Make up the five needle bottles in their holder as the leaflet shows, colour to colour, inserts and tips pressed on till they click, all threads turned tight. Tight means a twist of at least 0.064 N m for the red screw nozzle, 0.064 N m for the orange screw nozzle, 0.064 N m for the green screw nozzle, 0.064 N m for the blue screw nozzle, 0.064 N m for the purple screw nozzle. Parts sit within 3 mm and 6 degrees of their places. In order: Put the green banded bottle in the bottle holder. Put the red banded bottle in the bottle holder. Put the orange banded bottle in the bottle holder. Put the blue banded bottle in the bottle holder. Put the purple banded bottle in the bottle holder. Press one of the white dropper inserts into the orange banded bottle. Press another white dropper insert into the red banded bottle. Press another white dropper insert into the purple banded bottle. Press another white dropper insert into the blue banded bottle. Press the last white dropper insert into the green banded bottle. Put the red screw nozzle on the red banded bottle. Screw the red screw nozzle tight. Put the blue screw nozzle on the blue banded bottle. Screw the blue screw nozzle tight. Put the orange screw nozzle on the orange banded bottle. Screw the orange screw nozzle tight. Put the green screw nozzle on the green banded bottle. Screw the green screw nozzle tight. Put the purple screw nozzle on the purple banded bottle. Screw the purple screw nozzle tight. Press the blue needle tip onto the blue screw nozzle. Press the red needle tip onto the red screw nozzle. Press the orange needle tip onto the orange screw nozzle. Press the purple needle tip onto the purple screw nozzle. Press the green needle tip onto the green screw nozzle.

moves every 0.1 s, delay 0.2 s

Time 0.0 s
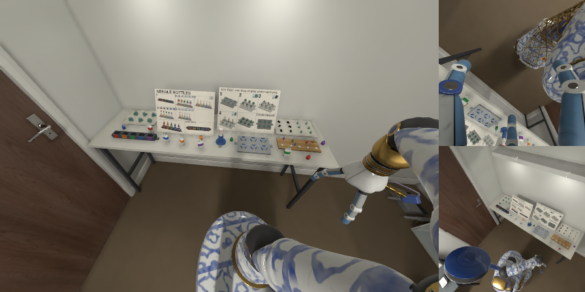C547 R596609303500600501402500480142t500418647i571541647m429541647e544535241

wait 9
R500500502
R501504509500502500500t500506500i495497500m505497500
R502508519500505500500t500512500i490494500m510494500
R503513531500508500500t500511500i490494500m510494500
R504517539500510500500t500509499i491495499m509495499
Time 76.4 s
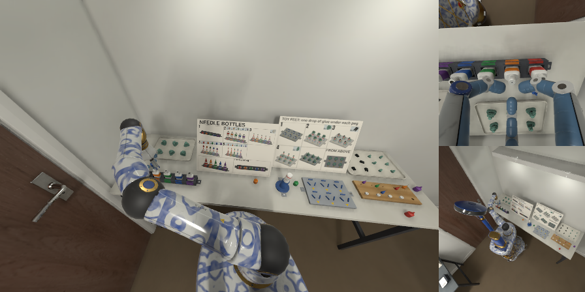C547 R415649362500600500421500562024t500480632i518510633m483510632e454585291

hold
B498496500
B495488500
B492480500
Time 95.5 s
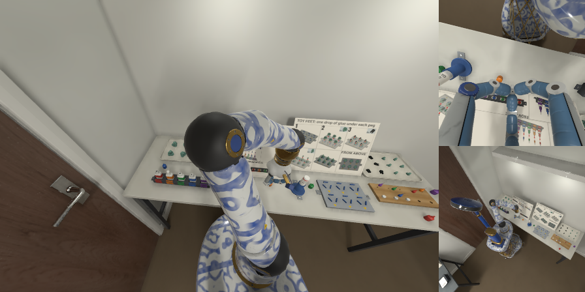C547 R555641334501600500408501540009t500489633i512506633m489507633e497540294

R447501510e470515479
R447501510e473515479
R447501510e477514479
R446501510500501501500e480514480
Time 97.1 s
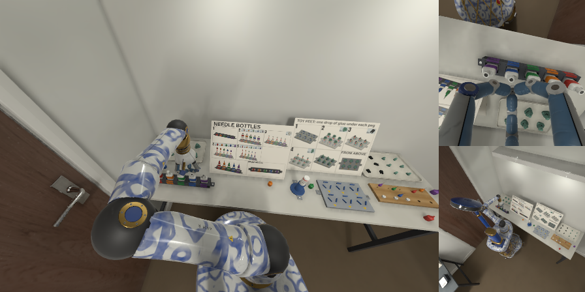C547 R458643352501600500410501543008t500489633i511506633m489507633e458570272

R447506510e492517516
R448506510500501502500e492519518
R453506510e493519519
R460508508
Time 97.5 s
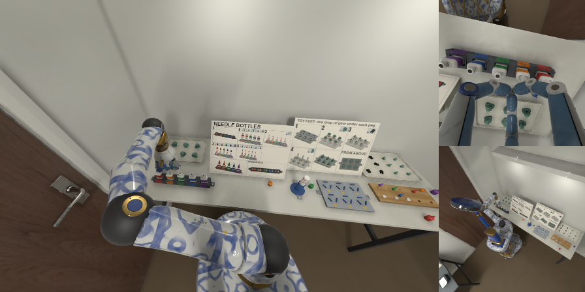C547 R438645356501600500410501543008t500489633i512506633m489506633e455576276

R471510506500500501500
R481510504
R490506502
hold
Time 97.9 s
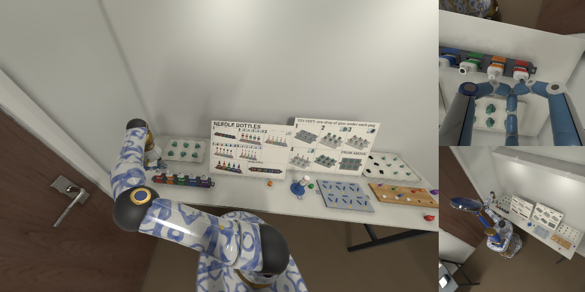C547 R422648359501600500410501544008t500489633i512506633m489506633e453583284

R500500500500500501500
hold
R499500500
R496503500
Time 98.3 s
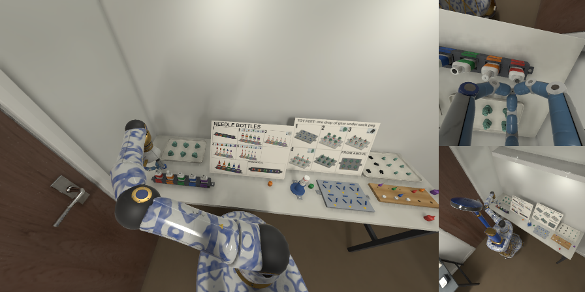C547 R421649359500600500410500544008t500489633i512506633m489506633e452584285

R494507500
R495509500
R497510500
R499509500
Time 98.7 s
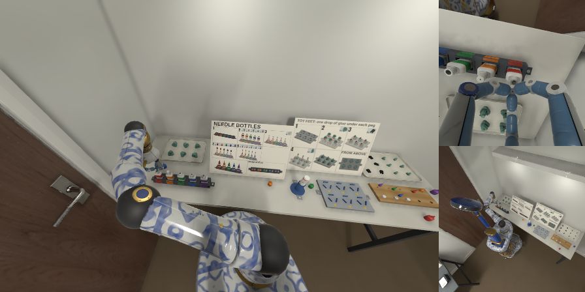C547 R419652359500600500410500544008t500489633i512506633m489506633e452586286

R500508500
hold
R500501500
hold
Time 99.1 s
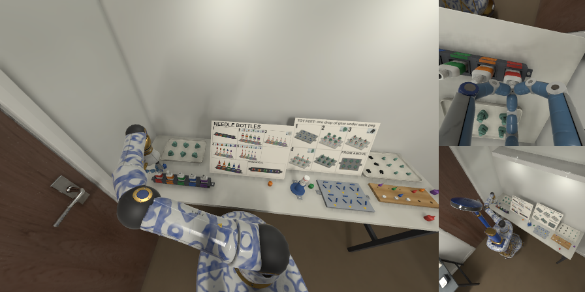C547 R418655360500600500410500544008t500489633i512506633m489506633e451587286

hold
R500502500t500510493i483492486m516492487
R500505500t500517487i476488476m523487477
R500506500t500519485i474487473m525486474
R500508500e498505500
R500510500i474486474e497508499
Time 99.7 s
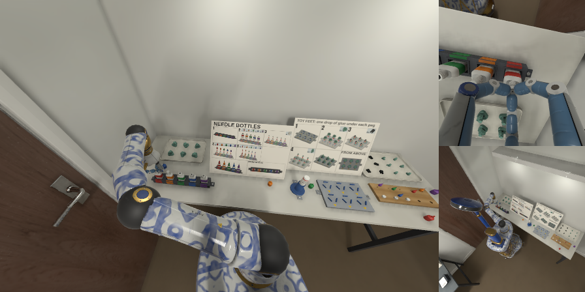C547 R418655360500600500410500544009t500489633i512506632m489507632e451587286

R500511500t500519484i475486475
hold
R500511501
hold
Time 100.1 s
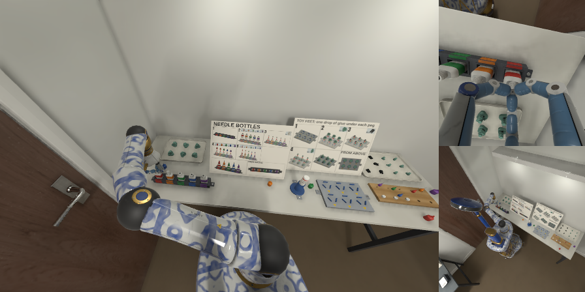C547 R418656360500600501410499544009t500489632i512507632m489507632e451589286

hold
R500504501
R500498501
R500494501
R500492500
R500494500
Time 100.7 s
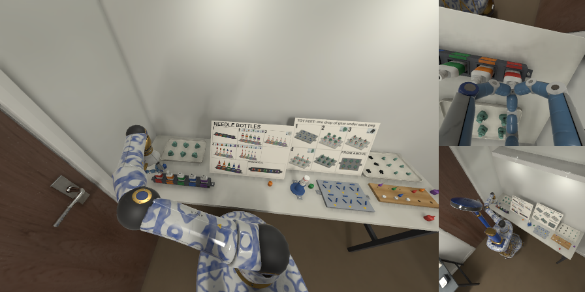C547 R418655359500600500410500544009t500489632i512506632m489507632e451588286

hold
hold
hold
R501503500
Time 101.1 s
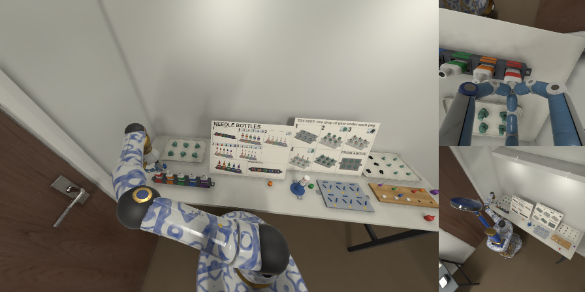C547 R418653359500600500410500544008t500489633i512506632m489507632e452587286

R501505500
R500505500
R500504500t500515488i480489482m520488482
Rt500505496i492496495m508495495
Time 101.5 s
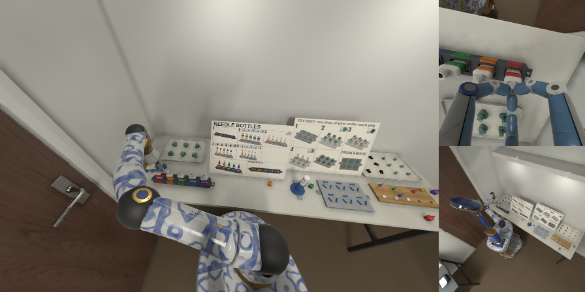C547 R418655359500600500410500544008t500489633i512506632m489507632e451587286

R500501500t500499500i500500501m500501500
Rt500498500i501501500m499501500
Rt500498500i502501500m498501500
Rt500497500i503502500m497502500
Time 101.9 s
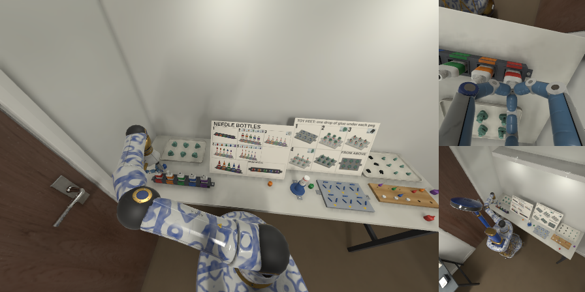C547 R418655360500600500410500544009t500489633i511506633m489506633e451588286

Rt500493500i506504500m495503500
Rt500493500i506503500m495503500
Ri503502500
Rm498501500
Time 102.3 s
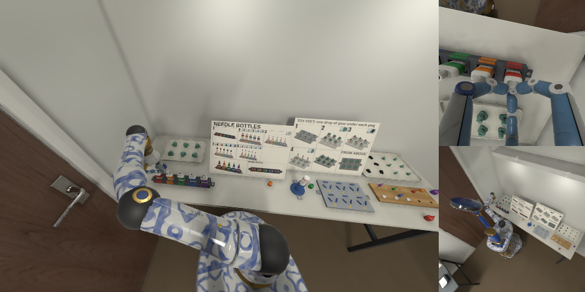C547 R418656360500600500410500544018t500484633i515509632m485509633e451588286

hold
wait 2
R500493500500501500500
R500486500500503500500
R500484500500504500500
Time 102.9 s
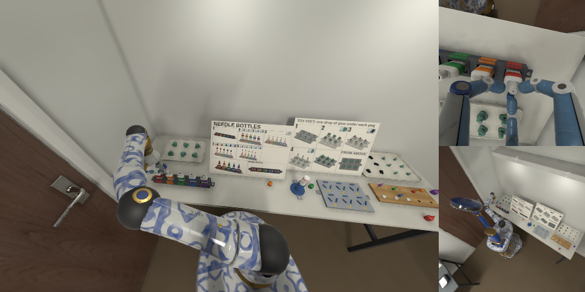C547 R418656360500600500410500544024t500480633i517510632m483510633e451588286

R500486501500505500500e501498501
R500492501
R500498500
hold
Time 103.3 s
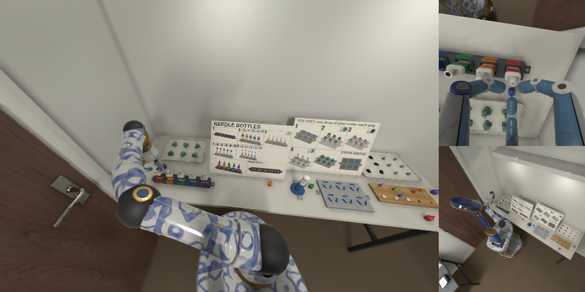C547 R418649360500600500413500549024t500480633i517510632m483510633e452586286

hold
B499498500
B497492500
B495483500
B492473500
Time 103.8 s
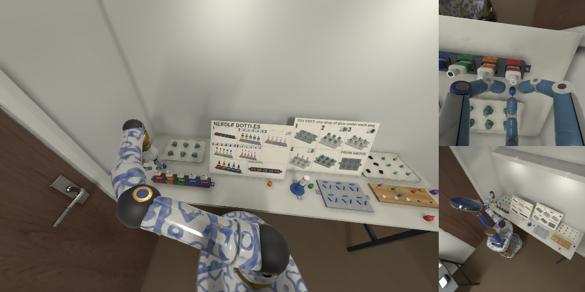C547 R418649360500600500413500550024t500480633i517510632m483510633e452586286

B489465500
B486459500
B485454500
B484450500
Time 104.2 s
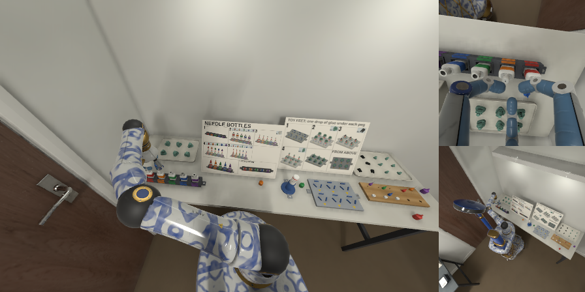C547 R418649360500600500413500550024t500480633i517510632m483510633e450586287

B483448500
B482447500
B483449500
B485452500
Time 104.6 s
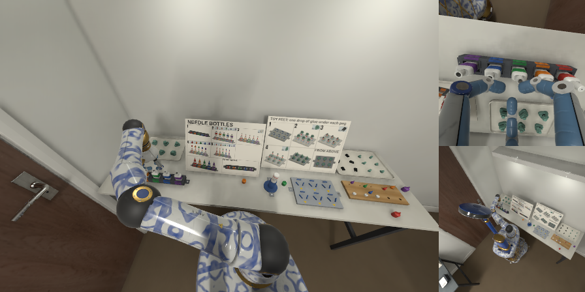C547 R418649360500600500413500550024t500480633i517510632m483510633e449586287

B486456500
B487462500
B490469500
B493478500
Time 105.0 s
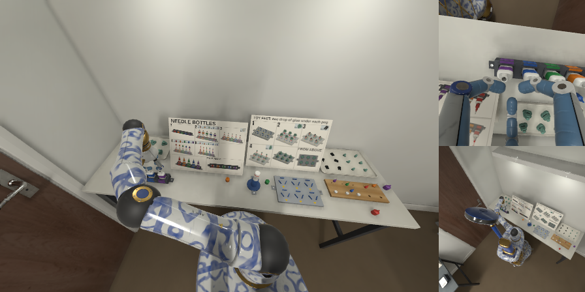C547 R418649360500600500413500550024t500480633i517510632m483510633e450586287

B496488500
hold
hold
R500500500
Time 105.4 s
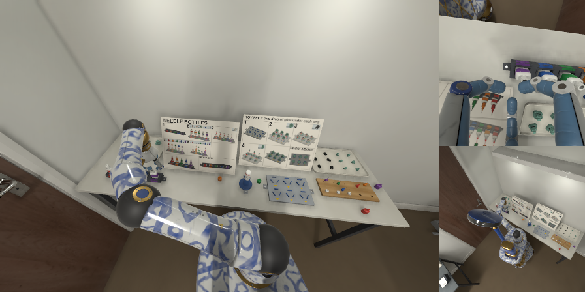C547 R418649360500600500413500550024t500480633i517510632m483510633e452586286

hold
hold
R510499499
R522497498
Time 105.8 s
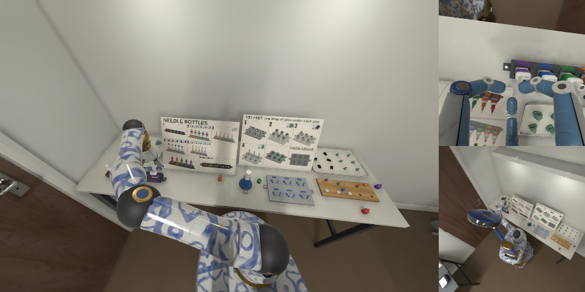C547 R418649360500600500413500550024t500480633i517510632m483510633e452586286

R534495496
R544495495e504485482
R551494494e505484483
R553493494500501499500e507482486
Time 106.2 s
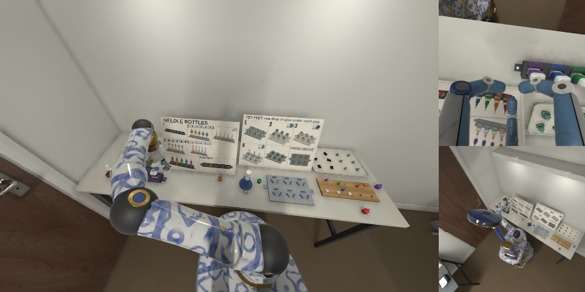C547 R433648358499600500413499550024t500480633i517510632m483510633e453579280

R555493494e508483489
R555494494e508484492
R555494494e509484496
R555493495500501498500e510484498
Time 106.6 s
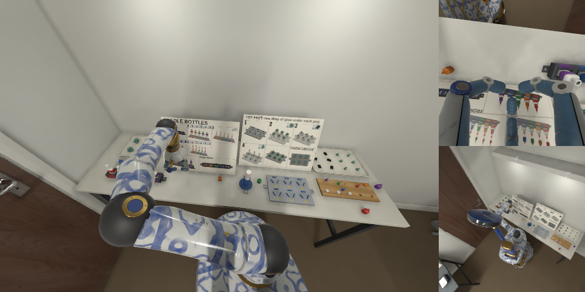C547 R454645355499600500414499550024t500480633i517510632m483510633e456573276

R555493494e510485501
R555494494e510485503
R555494495e511485506
R555494495500501499500e512486509
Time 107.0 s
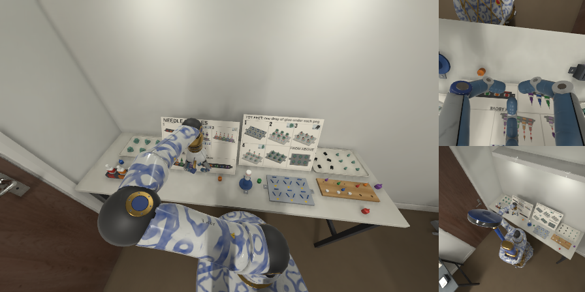C547 R478643352499600500414499551024t500480633i517510632m483510633e461565275

R556494494e513486511
R556494494e514486514
R556494495e516486517
R555495495e517487520
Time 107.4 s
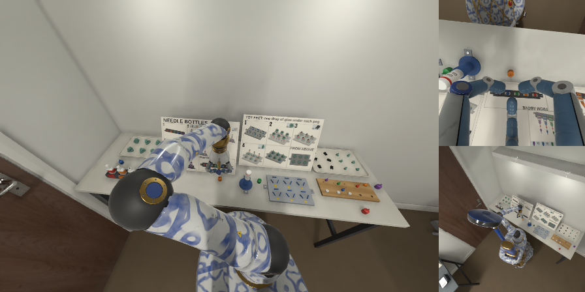C547 R503641349499600500414499552024t500480633i517510632m483510633e467558279

R556496496500501499500e519488523
R556497496e523488524
R557498496e526488525
R557499496e529489527
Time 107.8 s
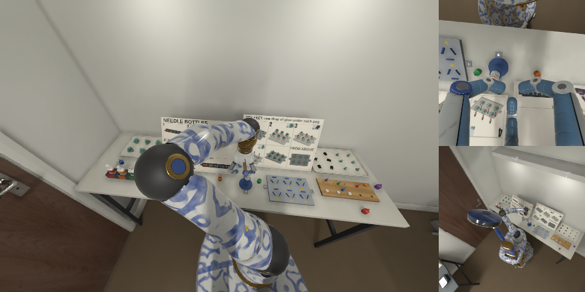C547 R530640346498600500415499552024t500480633i517510632m483510633e479550290

R556501496500501498500e531490528
R556502496e534492528
R557504496500501499500e537495529
R557505497e539499529
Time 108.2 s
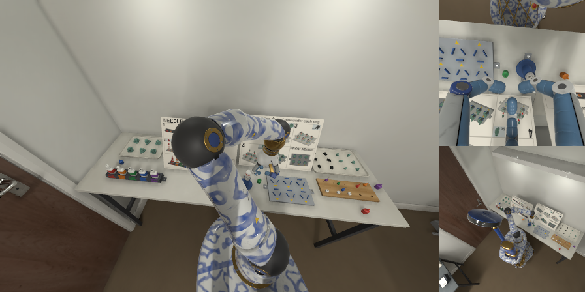C547 R554641344499600500415499553024t500480633i517510632m483510633e494545303

R556507496e539502529
R556508496e540505529
R556509496500501499500e542509528
R556510496e543512526
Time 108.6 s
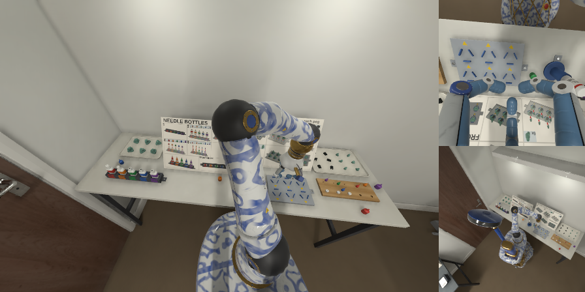C547 R576643342499600500415499553024t500480633i517510632m483510633e507545312

R556511496e544514524
R556511495e545517522
R555511496501501499500e545519518
R555511496e546521514
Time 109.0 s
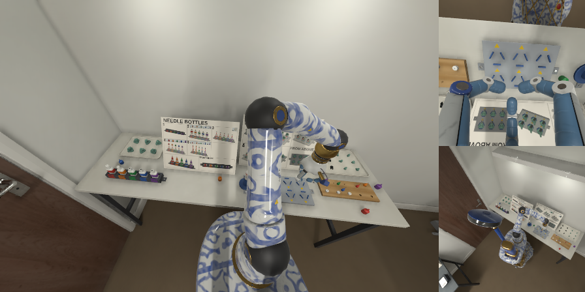C547 R600648340499600499416500554024t500480633i517510632m483510633e527550324

R556511495e547522511
R556511495501501500500e548524508
R555511496e548526503
R556511495e548528499
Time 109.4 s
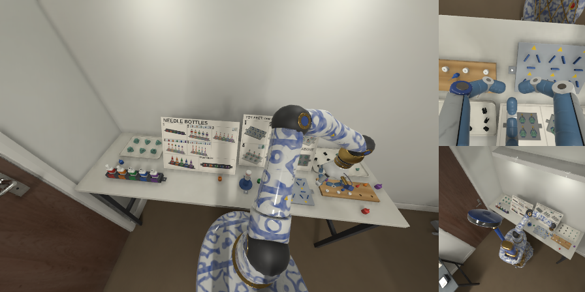C547 R624652338499600499416500555024t500480633i517510632m483510633e547560331

R555512495e548529495
R554514495e547530491
R548517496e542530488
R539519497502501499500e536529488
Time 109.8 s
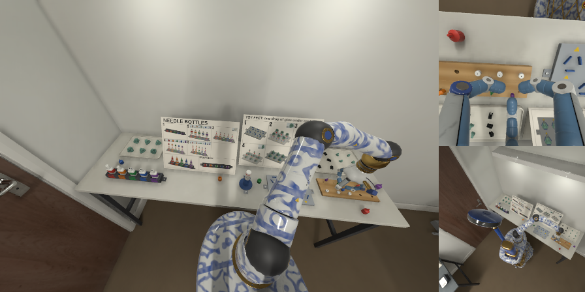C547 R648657336499600499417500555024t500480633i517510632m483510633e569572331

R526520498
R515518498
R506511500
hold
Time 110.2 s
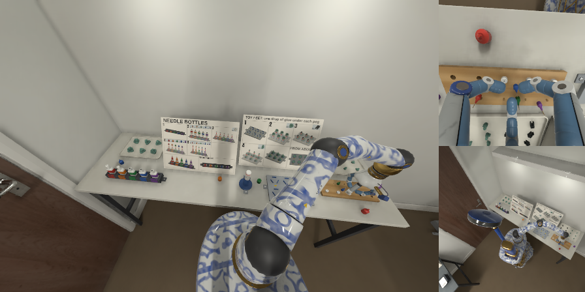C547 R663665334499600499417499556024t500480633i517510632m483510633e585585326

hold
hold
R505507500
R508513500
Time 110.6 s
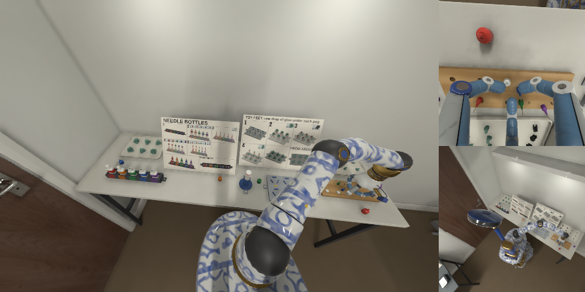C547 R664667334500600500417500556024t500480633i517510632m483510633e586587326

R506515500
R502513500
hold
R500502500
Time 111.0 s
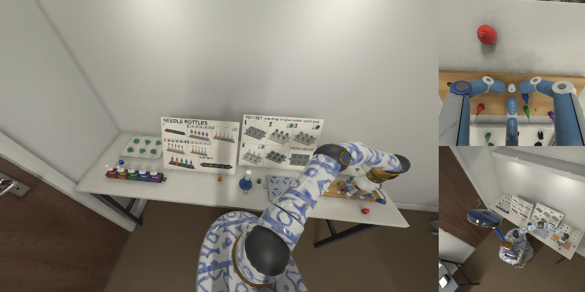C547 R666672334500600500417500556024t500480633i517510632m483510633e589591325

hold
Rt500503500i498499500m502498500
Rt500506500i496498500m504497500
hold
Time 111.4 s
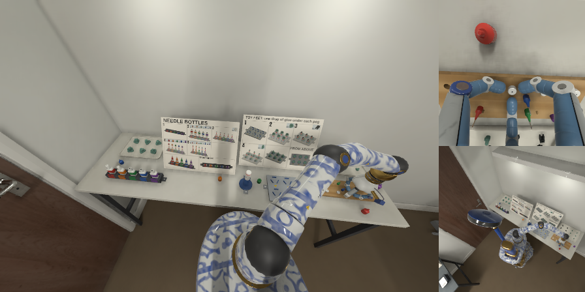C547 R667673334500600500417500556024t500480633i517510632m483510633e589592325

Rt500505500i496498500m505498500
Rt500504500i496497500m505498500
Rt500504500i496497500m505498500
Rt500504500i496497500m504497500
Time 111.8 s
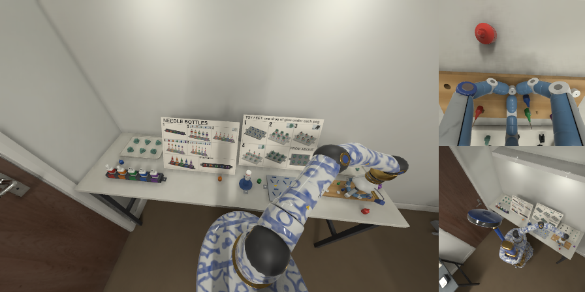C547 R667673334500600500417500556013t500487633i513508632m487507633e589592325

Rt500501499i498499499m502499498
Rt500503497i495497496m505497496
hold
hold
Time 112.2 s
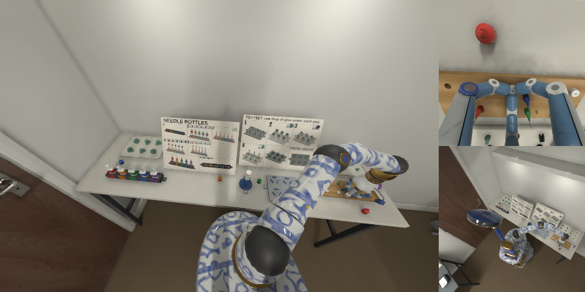C547 R667673335500600500417500556009t500488633i512507633m489506633e589591325

hold
R500496500m505497496
R500491500i494497496m506497496
R500485500t500504497i493497495m506496495
R500479500
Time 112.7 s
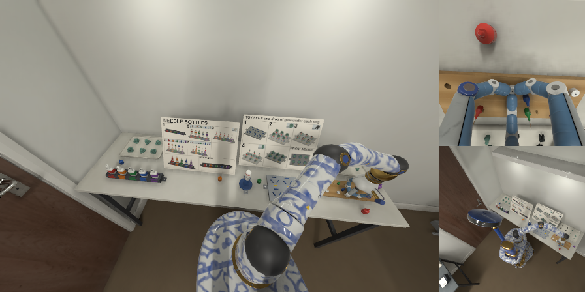C547 R667673334500600500417500556009t500488632i512506633m489506633e589591325

R501468501t500505496i492496494m508496494
R501456501t500506496i491495493m509495494e497486496
R500445500
R498439501
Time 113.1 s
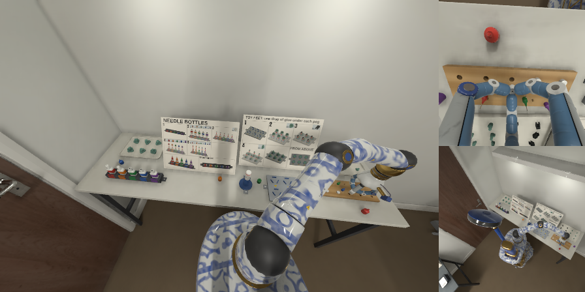C547 R667663335500600500417500556009t500488632i511506633m489506632e588586323

R490445501
R478458503
R458477506e459469514
R441493506499500500500e442467520
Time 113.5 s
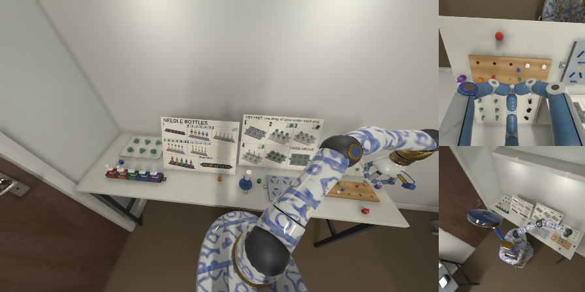C547 R663636335500600500417500556009t500488632i511506632m489506633e582573321

R434500507e437468514
R433501507e439471506
R433502506e441474499
R433502506498500501500e443476493
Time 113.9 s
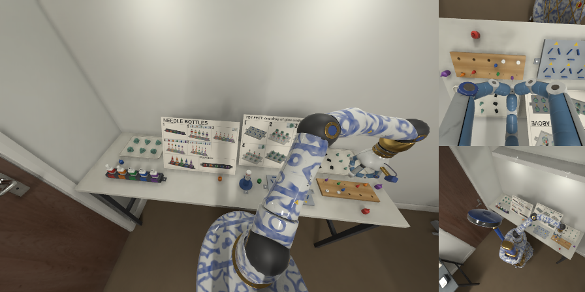C547 R642633337501600501417500556009t500488632i511506632m489506633e562561327

R433502506e444479488
R432502507e445482484
R433502507499500500500e447485480
R433502506e449487476
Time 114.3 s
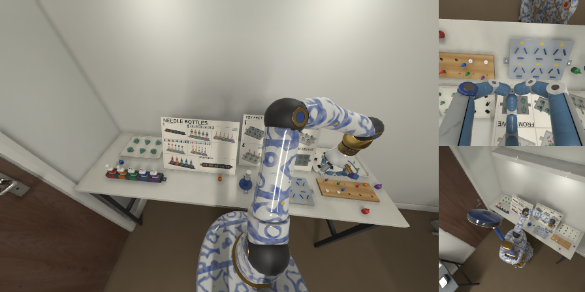C547 R612634340500600501417500556009t500488632i511506632m489506633e536550324

R433502506e452491474
R433502507e453496474
R433502507e454500474
R432503506e455504473
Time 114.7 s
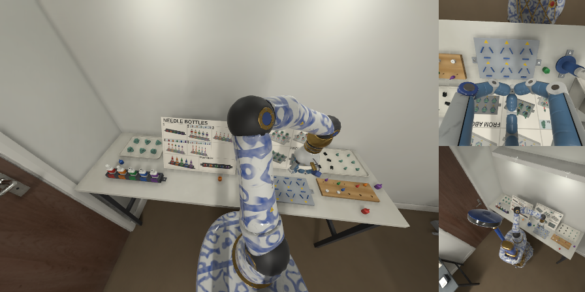C547 R583635343501600501417500556009t500488632i511506632m489506633e513544313

R432503506e456508473
R433503506e458510472
R433504506e461512472
R433504507e465514472
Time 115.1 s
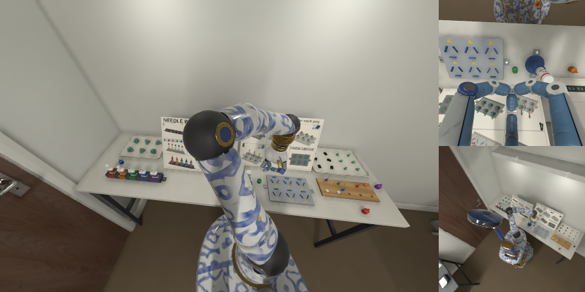C547 R553636347500600500417500556009t500488632i511506632m489506633e492545301

R433503507e469515472
R434503507e473516474
R433504506e476516476
R433504506e479516479
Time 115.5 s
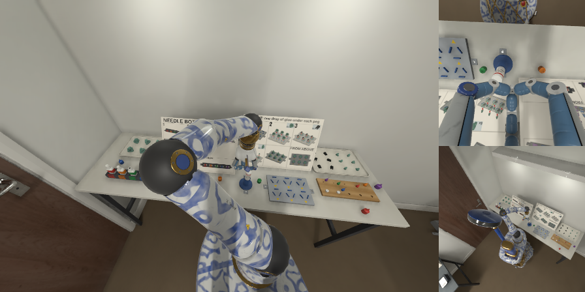C547 R523637350500600500417501556009t500488632i511506632m489506633e476552288

R433504506e482516482
R433505507e484517486
R433505507e485517490
R433504506e487517494
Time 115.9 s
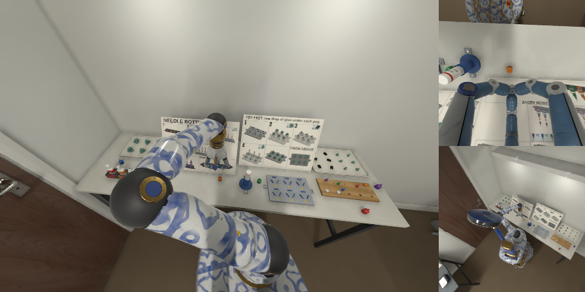C547 R494639353501600500417501556009t500488632i511506632m489506633e465560279

R434504506e488518498
R433505507e488519502
R433505507500499501500m509496493e489519507
R434505506e490519512
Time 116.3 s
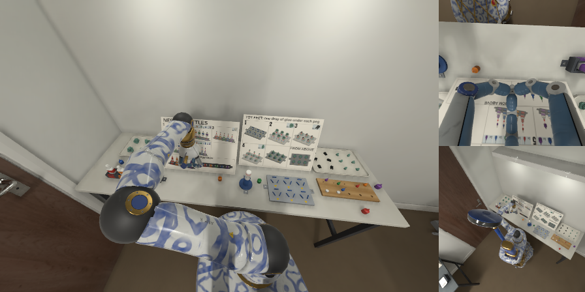C547 R464640356501600500417501556009t500488632i511506632m489506633e459568276

R435506506e492520516
R438507506e493522520
R446510505500500502500e495520520
R457514504e496518520
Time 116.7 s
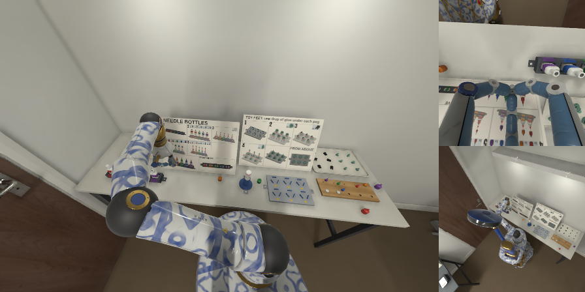C547 R432641359502600500417501555009t500488632i511506632m489506633e454580283

R472516503e496517514
R484517502
R493511501
hold
